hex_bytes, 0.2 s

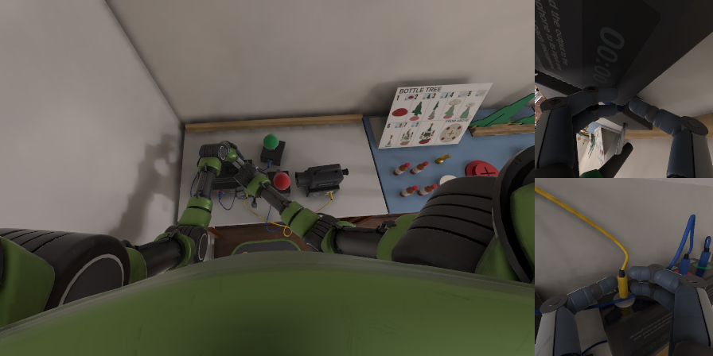R -99 950 289, -42 91 -3, -90 -42 -6, 14, tips 0 -16 130, 12 15 131, -12 15 131. L -105 909 446, 53 85 2, -37 21 90, 13, tips 0 15 129, 12 -15 130, -12 -15 131. Base. Camera 984, 0 93 37, 100 0 0

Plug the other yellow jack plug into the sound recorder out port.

7FE805801800800800EFD8007EB7F58007D68008007DB7F8800800800800800800CD7800800800800800800800800800800800800
